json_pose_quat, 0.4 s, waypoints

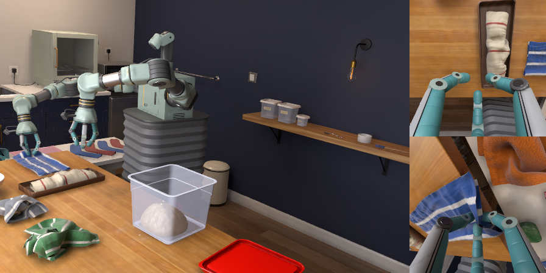R 624 -229 923, -6 34 -94, -78 -60 -17, 12, tips 0 -14 147, 13 7 147, -12 7 147. L 542 245 1090, 8 1 -100, 63 -77 5, 34, tips 0 25 147, 22 -12 147, -22 -13 146. Base. Camera 1128 1793 1579, -59 -77 -25, -80 59 9
{"right": {"position": [0.624, -0.229, 0.923], "rotation": [0.143, -0.889, 0.423, 0.101], "gripper": 0.012, "thumb": [0.000, -0.014, 0.147], "index": [0.013, 0.007, 0.147], "middle": [-0.012, 0.007, 0.147]}, "left": {"position": [0.542, 0.245, 1.090], "rotation": [0.010, 0.941, 0.335, 0.039], "gripper": 0.034, "thumb": [0.000, 0.025, 0.147], "index": [0.022, -0.012, 0.147], "middle": [-0.022, -0.013, 0.146]}, "base": [0.000, 0.000, 0.000]}

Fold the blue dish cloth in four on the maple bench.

{"right": {"position": [0.625, -0.231, 0.922], "rotation": [0.128, -0.892, 0.424, 0.089], "gripper": 0.000, "thumb": [0.000, -0.005, 0.147], "index": [0.005, 0.003, 0.147], "middle": [-0.005, 0.003, 0.147]}, "left": {"index": [0.021, -0.013, 0.146], "middle": [-0.021, -0.013, 0.146]}}
